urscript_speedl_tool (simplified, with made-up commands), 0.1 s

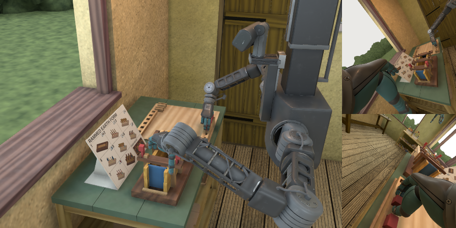R 221 1030 1820, -4 100 1, -28 0 -96, 30, tips 15 24 124, 23 69 125, 6 69 125, -10 40 66. L -19 671 974, -11 97 24, 38 26 -89, 96, tips 15 12 123, 21 -106 124, 4 -106 125, -13 -107 122. Base. Camera 1104, 0 46 89, 100 0 0

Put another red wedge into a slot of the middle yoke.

right: speedl(in_tool([0.000, 0.000, 0.000, 0.00, 0.00, 0.00]), a=5)
right: rq_move(198)
right: set_thumb([0.000, 0.000, 0.000])
right: set_index([0.000, 0.000, 0.000])
right: set_middle([0.000, 0.000, 0.000])
right: set_ring([0.000, 0.000, 0.000])
left: speedl(in_tool([0.000, 0.000, 0.000, 0.00, 0.00, 0.00]), a=5)
left: rq_move(0)
left: set_thumb([0.000, 0.000, 0.000])
left: set_index([0.000, 0.000, 0.000])
left: set_middle([0.000, 0.000, 0.000])
left: set_ring([0.000, 0.000, 0.000])
set_base([0.000, 0.000, 0.00])
